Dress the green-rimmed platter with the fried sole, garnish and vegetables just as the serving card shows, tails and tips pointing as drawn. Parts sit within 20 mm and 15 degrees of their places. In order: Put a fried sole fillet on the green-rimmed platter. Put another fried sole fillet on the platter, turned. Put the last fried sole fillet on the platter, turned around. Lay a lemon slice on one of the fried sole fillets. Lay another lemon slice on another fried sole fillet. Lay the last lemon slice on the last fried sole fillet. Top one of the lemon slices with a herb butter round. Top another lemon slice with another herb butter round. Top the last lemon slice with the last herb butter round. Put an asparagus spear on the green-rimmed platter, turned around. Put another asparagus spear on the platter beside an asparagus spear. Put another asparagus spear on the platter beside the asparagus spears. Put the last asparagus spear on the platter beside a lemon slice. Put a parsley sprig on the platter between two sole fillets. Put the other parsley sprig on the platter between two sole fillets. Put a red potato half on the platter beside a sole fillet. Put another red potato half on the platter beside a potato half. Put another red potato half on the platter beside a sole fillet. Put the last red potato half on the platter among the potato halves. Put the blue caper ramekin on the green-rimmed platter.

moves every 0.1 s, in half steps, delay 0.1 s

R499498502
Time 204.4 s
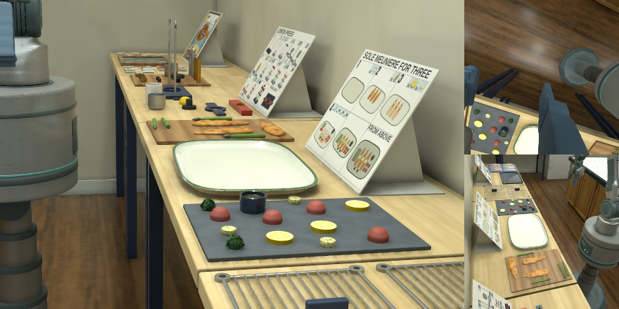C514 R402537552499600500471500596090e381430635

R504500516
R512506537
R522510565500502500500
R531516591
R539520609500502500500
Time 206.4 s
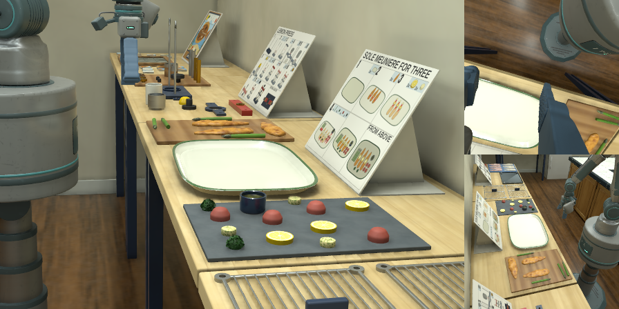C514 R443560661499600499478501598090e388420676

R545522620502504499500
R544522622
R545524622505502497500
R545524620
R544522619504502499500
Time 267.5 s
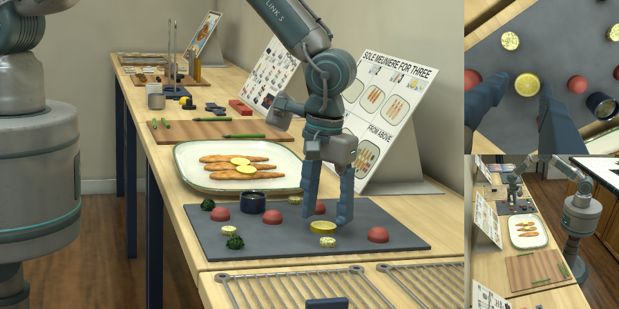C514 R538598540493600505419491557053e474471561

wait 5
R497496503
hold
R497496503
hold
hold
R497508500
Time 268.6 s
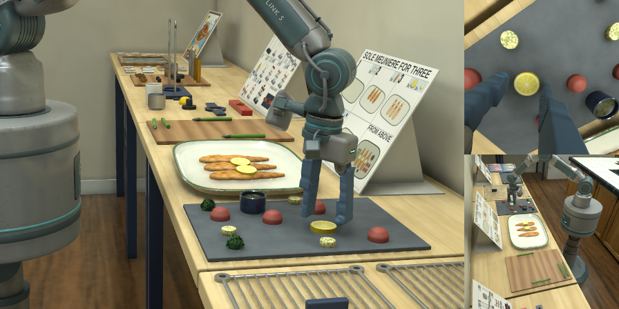C514 R538598540493600505419491557053e474471561

R499520499
R499522499
R499518501
R499508501
hold
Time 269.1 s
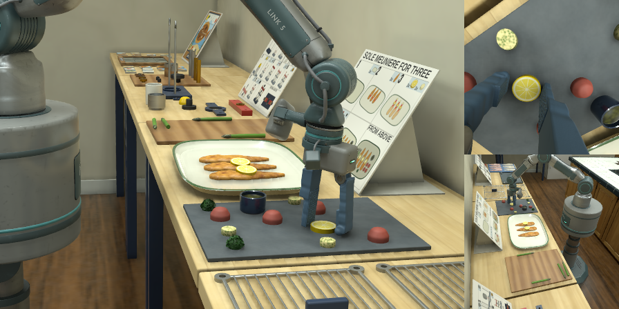C514 R539602540493600505419492558053e475474561

hold
R497500503500500500490
R497500503500500500490
R497500503501500501485
hold
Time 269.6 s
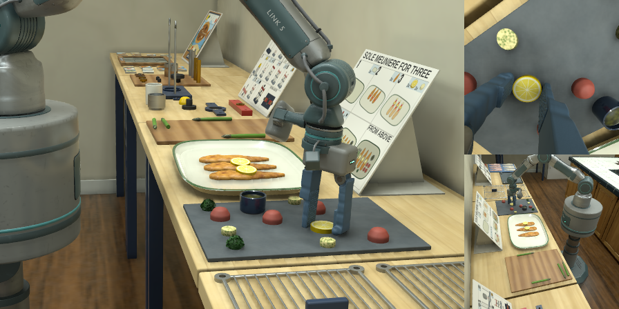C514 R539602540493600505419492558044e475475561

hold
hold
R494500503500500500494
hold
hold
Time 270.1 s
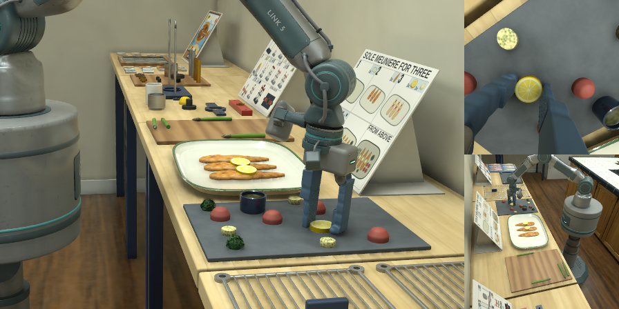C514 R539602540493600504419492558041e475474561

R494478508
R490456521
R480444554
R467454592
R460470616501500501500
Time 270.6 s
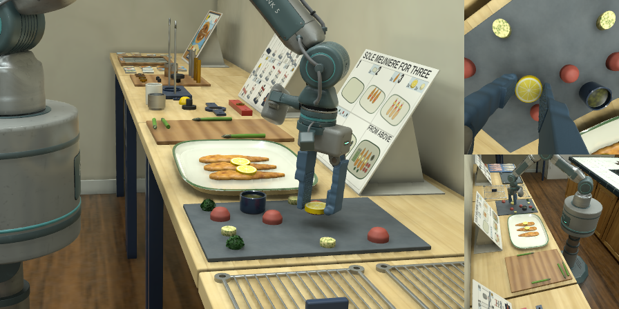C514 R534593555494600504419492558041e471464568

R459486624
R458494625
R457496627
R456496628
R455498628
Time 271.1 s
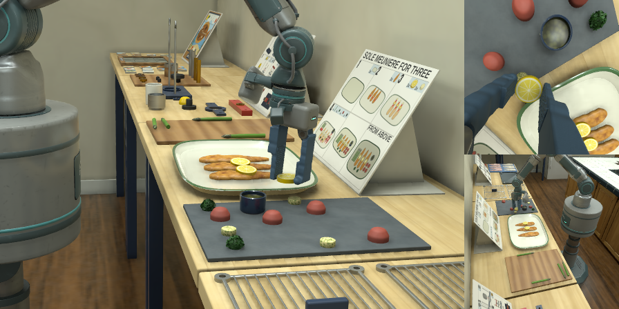C514 R524592585493600504419492558041e467454586

R456498629
R456498629
R456496628
R457498627
R458498628
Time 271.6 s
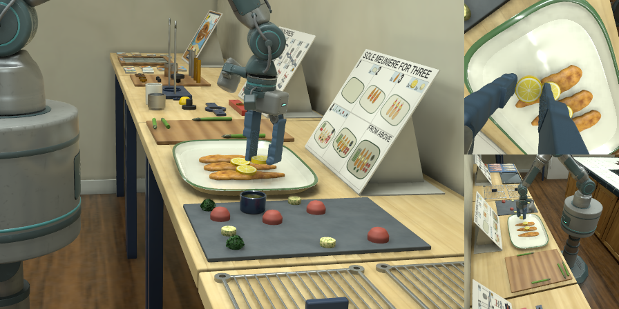C514 R511592623493600504419492558041e462450606

R457498627
R460502621
R464506612
R470514592
R477522571
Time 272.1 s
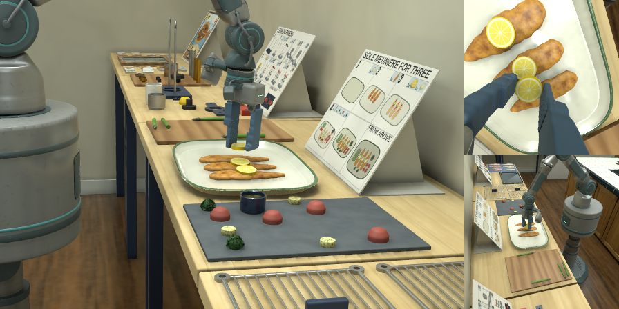C514 R503593650493600504419492558041e457451623

R486528539
R496528513
R501518499
hold
hold
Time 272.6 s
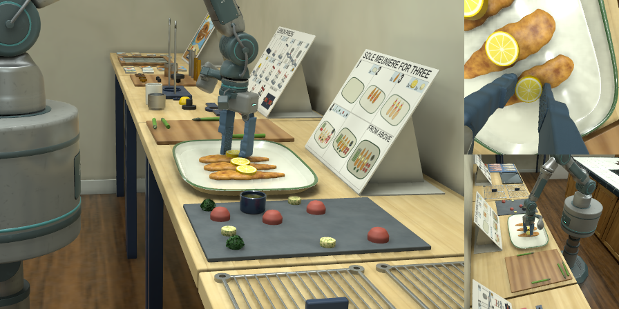C514 R501599656493600505419491558041e459456628

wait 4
R500498497
hold
hold
hold
R497496497500500500510
R497496497500500500508
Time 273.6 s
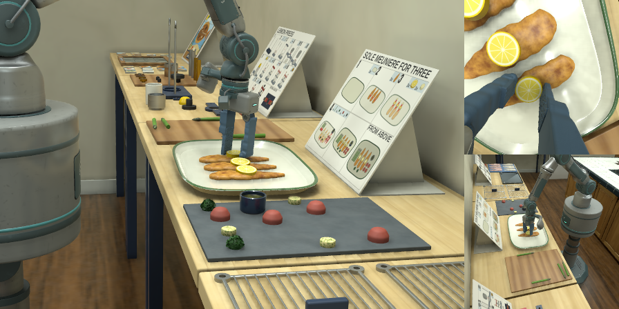C514 R501599655493600505419491558041e459456627

hold
hold
hold
R499496499
R500484497
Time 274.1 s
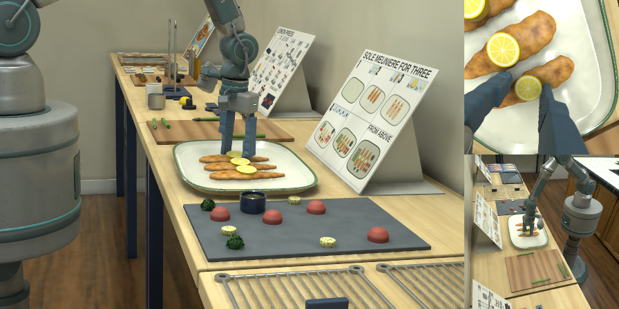C514 R501599655493600505419491558049e459455627

R501466493500502500500
R508450474500508500500
R520444447501520501500
R533450418501532501500
R542466397502538501500
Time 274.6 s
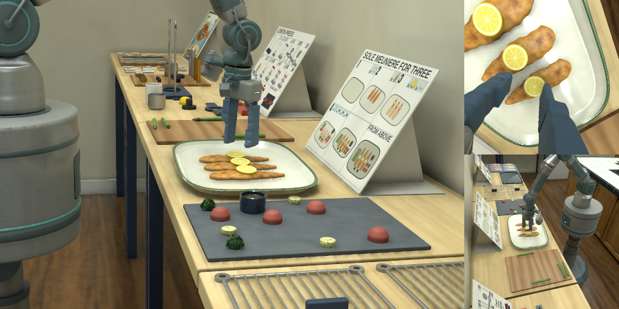C514 R506588645493600507428491569049e456448618

R545482387502542501500
R549494385501542503500
R548498386501542503500
R546498387502544501500
R547498386500544500500
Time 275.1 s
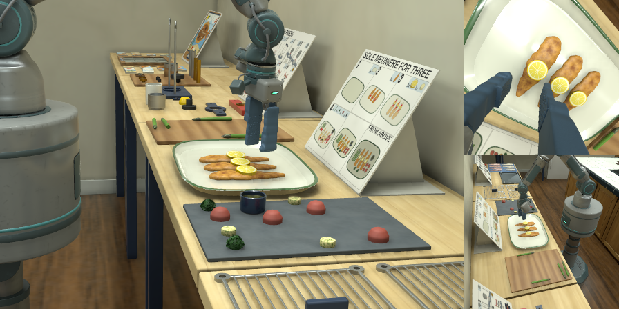C514 R517586617494599511457487589049e461448599

R547500385500542500500
R546504388500542500500
R545508393500542500500
R541518404500536498500
R533532422500530498500
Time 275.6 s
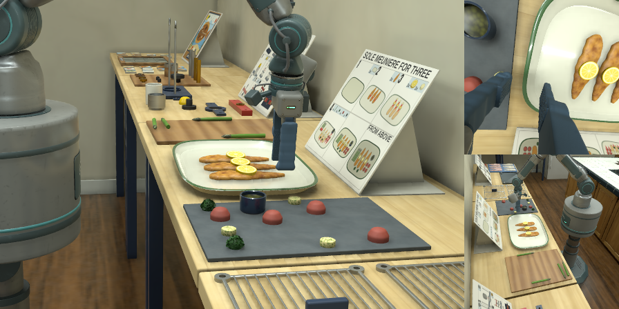C514 R530587587499599515496485599049e467454582

R522540446499522498500
R512542473499512498500
R503532490
R497514499
R498500501
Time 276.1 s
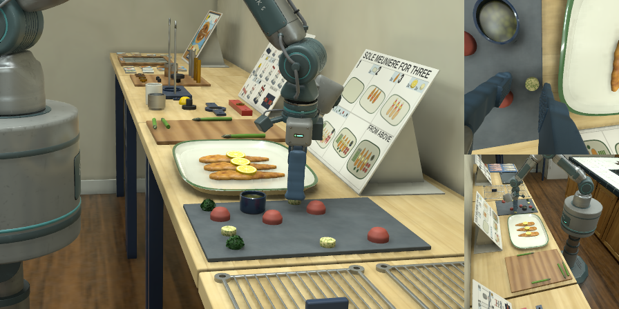C514 R535597577501599515509485598049e471461577

hold
hold
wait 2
R497498503
R495498504
hold
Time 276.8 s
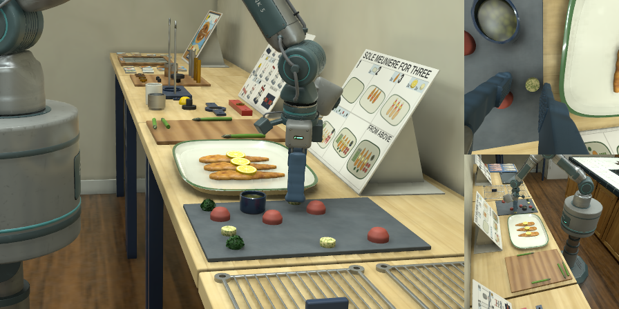C514 R535597577501599515509485598049e471461577

hold
hold
R498508501500500500484
R498520501
R497524499
R497518499
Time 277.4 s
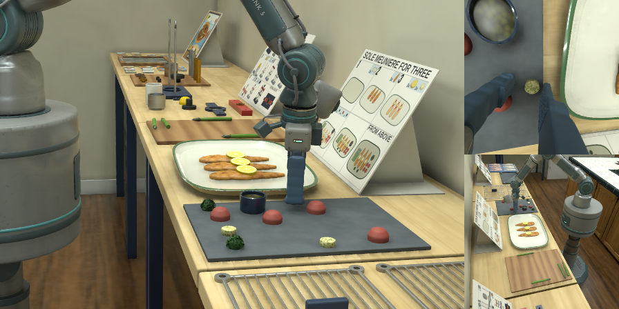C514 R535601577501599515509485598034e473464577

R497508499
hold
hold
R497504503500500500486
hold
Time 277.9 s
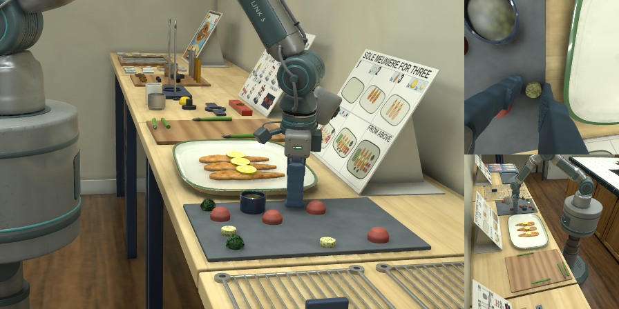C514 R535602577501599514509486599033e474464577

hold
hold
R498500501502500499492
hold
hold
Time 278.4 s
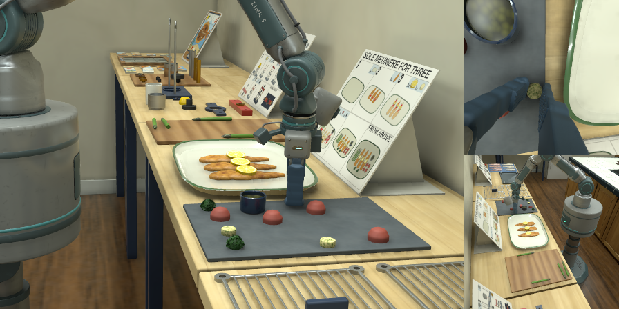C514 R534602577501599515509485598022e474465577

R498500501500500500504
hold
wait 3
R496478506
R491458515
R478450541
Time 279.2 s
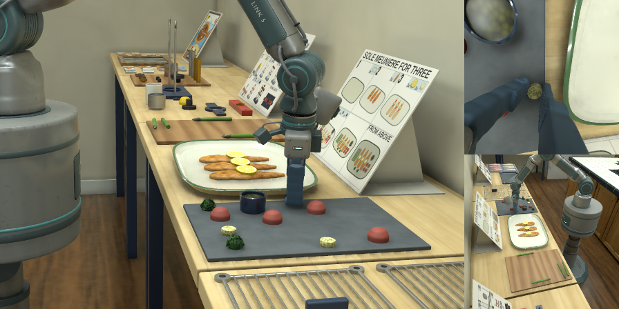C514 R534600577501599515509485598022e472462578

R463456567
R455468586
R453482591500500500500
R451492593
R451496593
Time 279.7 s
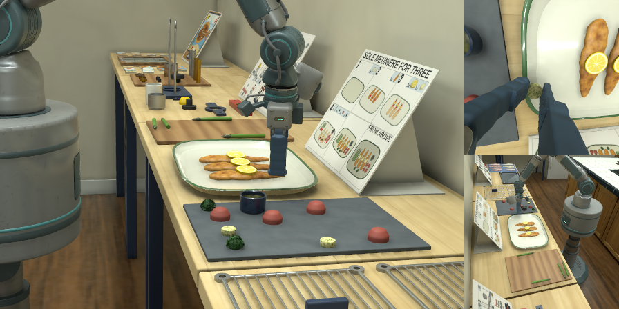C514 R523592600502599514509486599022e465451591

R453500592
R455502587
R461508574
R469512557
R483520533
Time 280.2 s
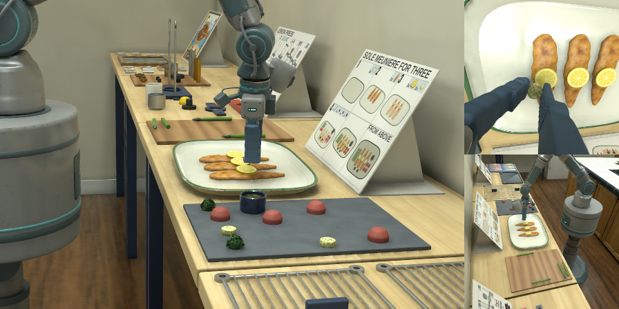C514 R513594621502599514509486599022e461449603

R492524512
R497516499
hold
hold
hold
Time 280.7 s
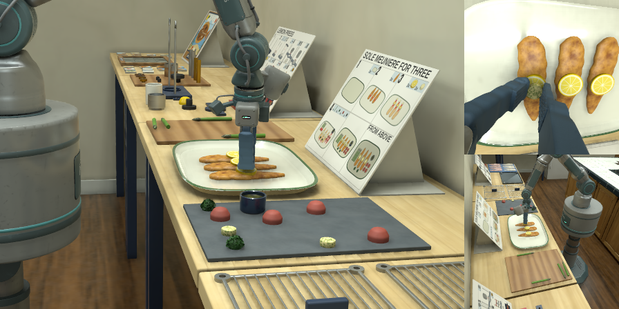C514 R512597622501599515509485598022e463451604

hold
R498498501
R498498501500500500511
hold
R497496499
hold
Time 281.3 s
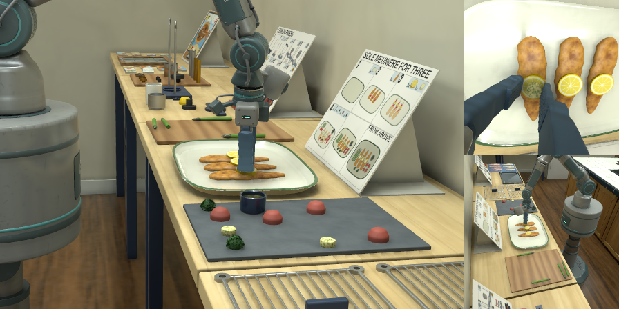C514 R512597622501599515509485598033e463451604

hold
R498496501
R497486499
R497466493
R495452467500498500500
R491450430500494500500
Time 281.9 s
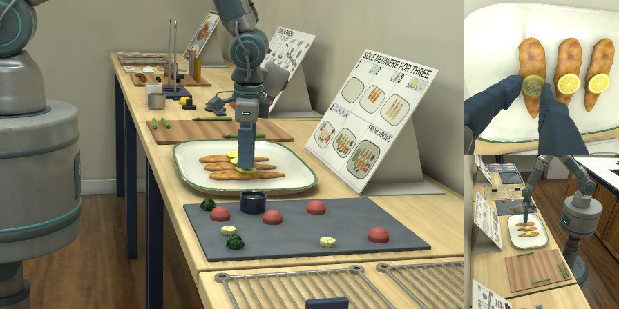C514 R512593621501599515509485599033e459447602

R490460399500492500500
R486476381500490500500
R485490373500490500500
R486496371498490501500
R485498372498490501500
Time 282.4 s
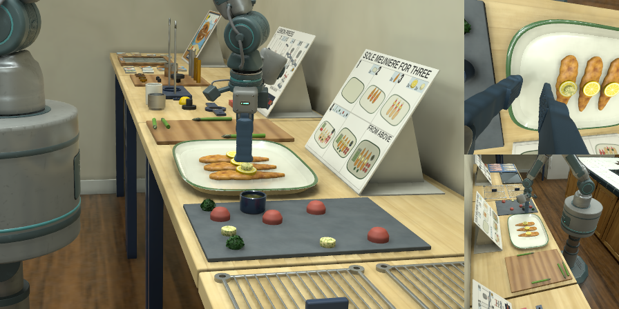C514 R509586592501599516501484599033e455442583

R484498373498488501500
R484500373498488501500
R485500373496490501500
R486504374496490501500
R485508376498490500500
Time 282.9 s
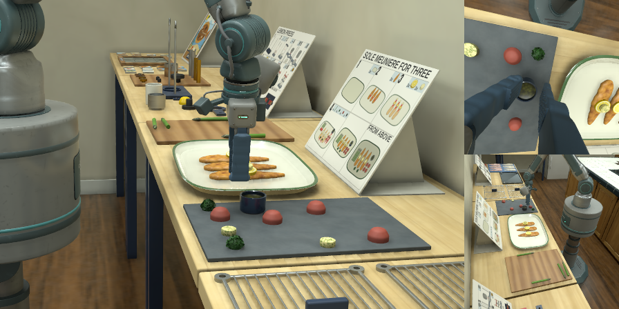C514 R505586557499599516491484598033e453445565

R487520388498490500500
R488530407498492500500
R490540435
R494544464496498501500
R498536486
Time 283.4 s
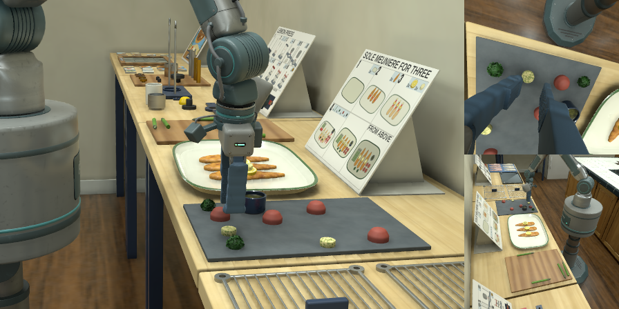C514 R502595532498599516484484597033e456454551

hold
hold
R498496500
hold
R496500502
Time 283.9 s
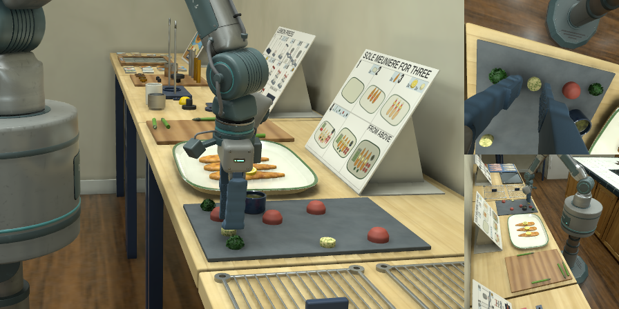C514 R502597531497599514484485598033e457455550

R493504505
R491510505
R494516503
R496520500
R498518500
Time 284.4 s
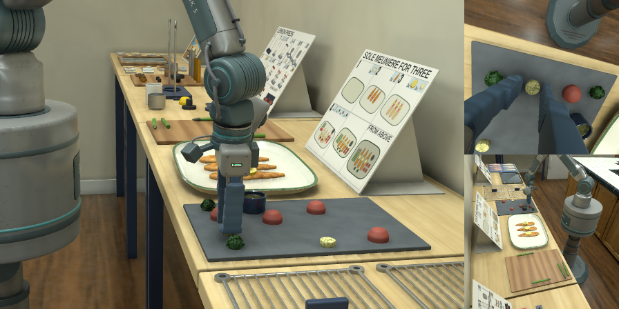C514 R501600532497599514484485598033e458457549

R498510502
R498504502
hold
R498504502502498500500
hold
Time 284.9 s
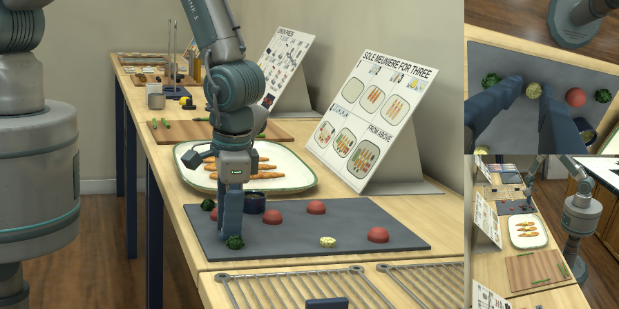C514 R501602531498599514483486598032e459458549

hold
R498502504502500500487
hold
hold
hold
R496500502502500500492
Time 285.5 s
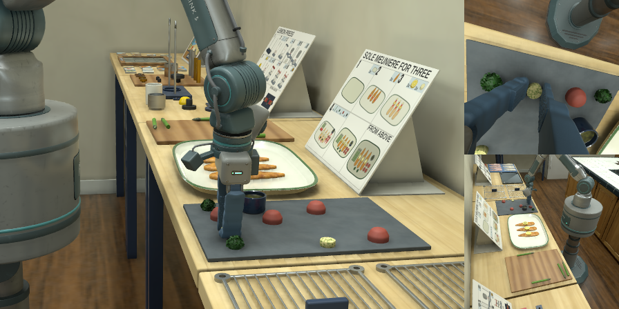C514 R501602531497599514483485598022e459458549

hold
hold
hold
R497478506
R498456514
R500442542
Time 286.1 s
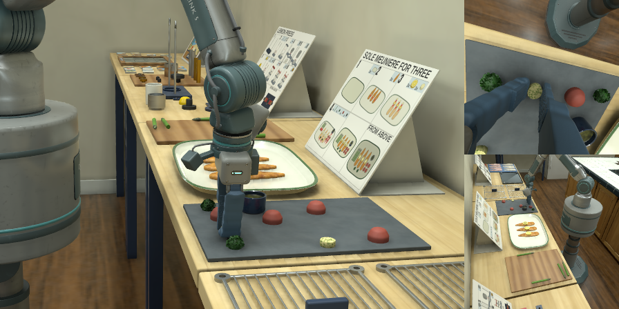C514 R502600532498599515483485597022e457455550

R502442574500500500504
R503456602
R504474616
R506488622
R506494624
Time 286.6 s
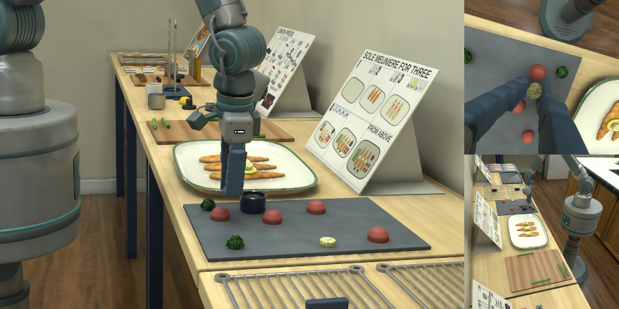C514 R503589556498599514483486598022e455445568

R506496624
R506498624
R506498624
R506496624
R506496626
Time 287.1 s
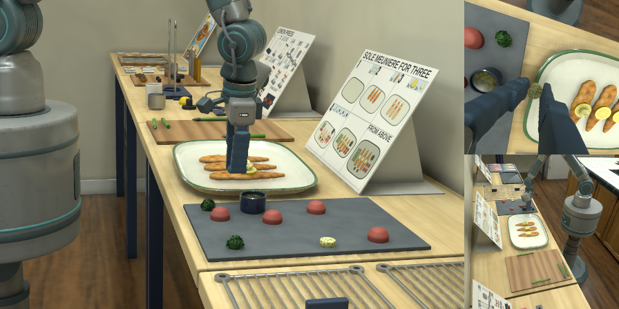C514 R505589589497599514483486598022e457444587

R506498626
R508500624
R507500622
R506504614
R505510604
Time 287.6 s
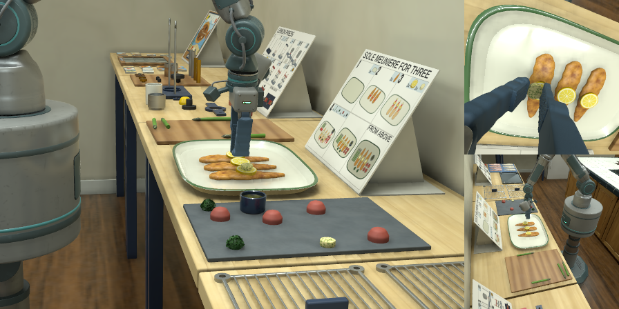C514 R507589626497599514483486598022e457446605

R505520582
R504528558
R501530530
R499528510
R500516500
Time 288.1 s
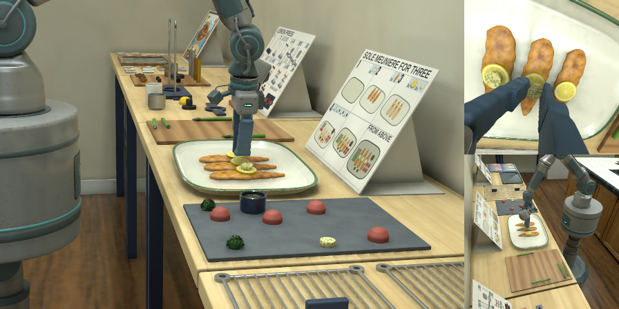C514 R508597639498599514483485598022e461452614

hold
hold
hold
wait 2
R498498496
hold
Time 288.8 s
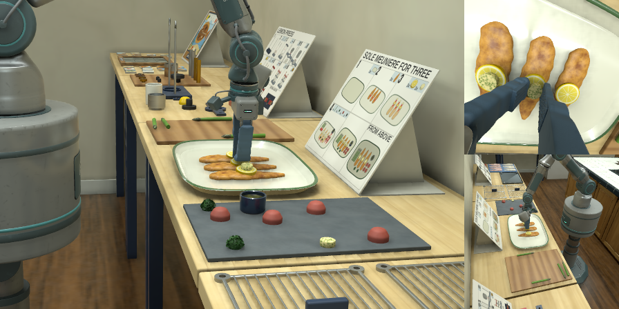C514 R508597639498599515483485597022e462452614

hold
hold
R500498500500500500511
R500496500
hold
R498496498
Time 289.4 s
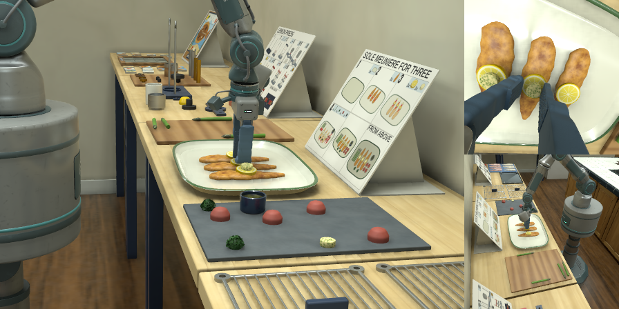C514 R508597639498599515483485597033e462452614

hold
hold
R499486496
R501464492
R506450467
R517450431
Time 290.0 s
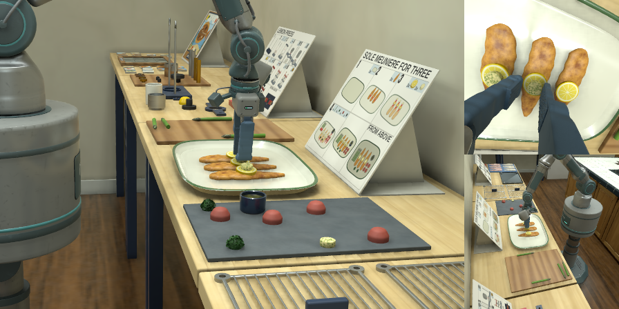C514 R509591636498599515483485598033e459448611

R527462400
R533476383
R533490374
R535496374
R536498373
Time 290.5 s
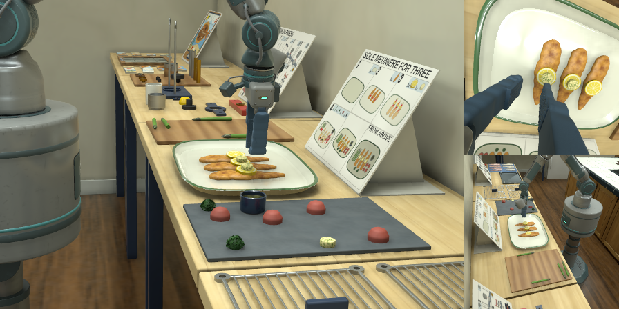C514 R517586608498599515484484597033e460447593

R534498374
R534500376
R534498376
R534498376
R534498376
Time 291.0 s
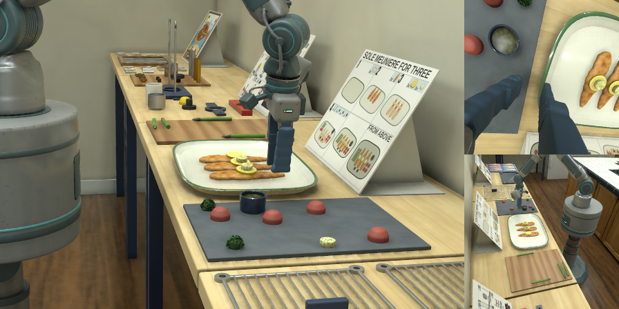C514 R527585574497599516484484597033e464453574

R534500376
R535500378
R534502378
R535506380
R530518390
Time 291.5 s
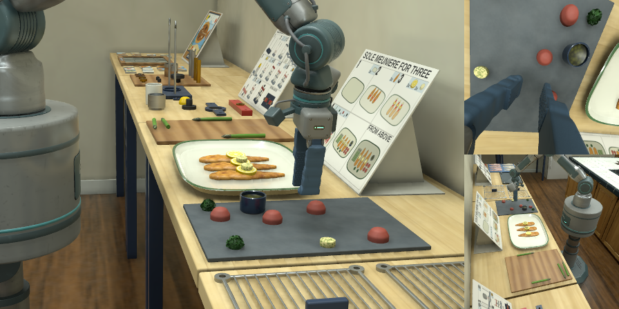C514 R536586540497599516484484597033e469466557

R523530410
R517540437
R509544466
R503534490
R500514500
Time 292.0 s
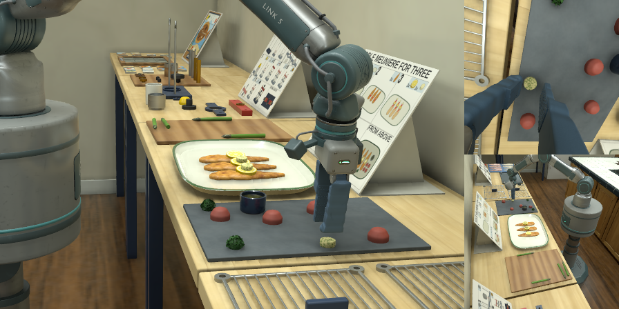C514 R542597521497599515484484597033e473480548

hold
hold
hold
hold
R496496503
R497496504
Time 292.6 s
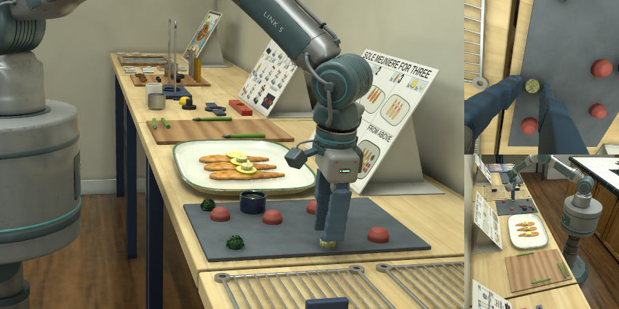C514 R542597521497599515484485598033e473480548

hold
hold
hold
R498500500
R500506498
R500514500
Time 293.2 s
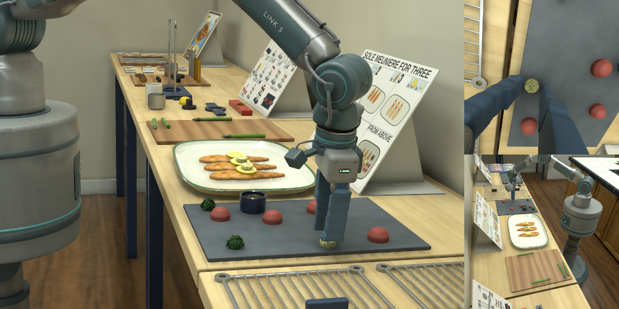C514 R542598521497599515484485597033e473480548

R498518500
R498518502
R498514500
hold
hold
